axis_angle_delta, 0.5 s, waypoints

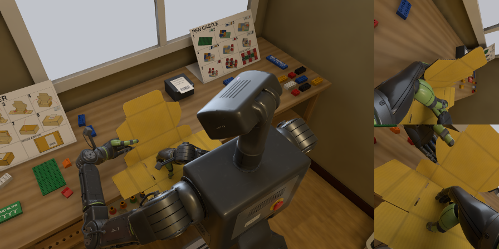R 397 44 17, 0 11 -99, 100 1 0, 67, tips 15 5 124, 21 89 125, 4 85 123, -13 93 121, -28 90 109. L 534 110 117, -19 -98 -8, -77 10 63, 81, tips 14 1 124, 20 -95 126, 4 -96 126, -13 -96 121, -27 -94 108. Base. Camera -264 360 1082, 57 -37 -73, -55 -84 0

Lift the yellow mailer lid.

right position: -0.9 -0.2 -1.0; rotation: -0.02 0.99 0.10 1.8; gripper: 8.4; thumb: 0.0 -0.5 0.0; index: 0.0 0.6 0.0; middle: 0.0 2.0 0.3; ring: 0.1 0.2 0.0; little: 0.0 0.5 -0.2
left position: -3.9 0.5 0.0; rotation: 0.09 -0.88 -0.47 20.3; gripper: 7.8; thumb: 0.0 0.0 0.0; index: 0.0 0.2 0.0; middle: -0.1 0.3 0.0; ring: 0.0 0.3 0.1; little: 0.0 -0.2 -0.1
base: 0.0 0.0 0.0
